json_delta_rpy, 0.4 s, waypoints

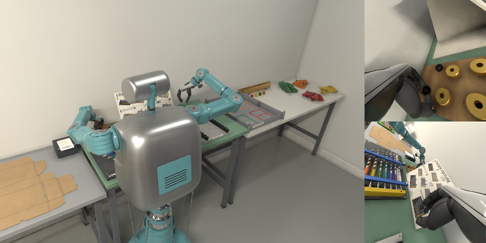R 399 -419 227, 1 0 -100, 71 71 1, 19, tips 15 30 125, 24 63 125, 7 64 126. L 681 84 0, 0 0 -100, -72 70 0, 16, tips 17 -25 106, 17 -69 108, 6 -44 74. Base. Camera -860 506 970, 70 -51 -50, -57 -82 5

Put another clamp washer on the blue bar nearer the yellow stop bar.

{"right": {"position": {"x": 0.1, "y": 0.0, "z": -0.1}, "thumb": {"thumb_x": -0.1, "thumb_y": -0.6, "thumb_z": 0.0}, "index": {"index_x": 0.0, "index_y": 0.1, "index_z": 0.5}}, "left": {"position": {"x": -0.1, "y": -0.1, "z": -1.1}, "rotation": {"roll": 0.1, "pitch": 0.0, "yaw": 0.0}, "grip": 0.09, "thumb": {"thumb_x": 1.0, "thumb_y": -5.0, "thumb_z": 0.0}, "index": {"index_x": 0.9, "index_y": 7.0, "index_z": -0.1}, "middle": {"middle_x": 0.0, "middle_y": -0.1, "middle_z": 0.0}}, "base": {"forward": 0.0, "left": -0.2, "turn_left": 0.0}}
